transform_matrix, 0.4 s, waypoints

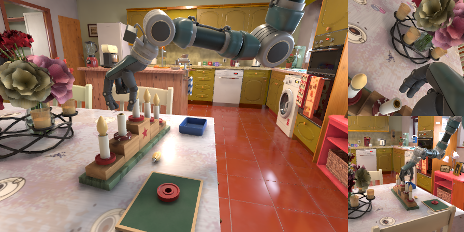R 516 -184 172, 0 1 -100, 99 -17 0, 34, tips 15 22 124, 24 71 126, 6 71 125, -10 40 66, -21 39 60. Base. Camera 314 284 297, 12 -95 -30, -99 -13 2
matrix: 0.171 0.985 -0.002 0.516 0.985 -0.171 0.010 -0.184 0.009 -0.004 -1.000 0.172; gripper: 0.034; thumb: 0.015 0.022 0.124; index: 0.024 0.071 0.126; middle: 0.006 0.071 0.125; ring: -0.010 0.040 0.066; little: -0.021 0.039 0.060
base: 0.000 0.000 0.000

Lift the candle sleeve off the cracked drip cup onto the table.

matrix: 0.197 0.980 -0.002 0.519 0.980 -0.197 0.006 -0.185 0.006 -0.003 -1.000 0.170; thumb: 0.014 0.022 0.124; ring: -0.010 0.040 0.065
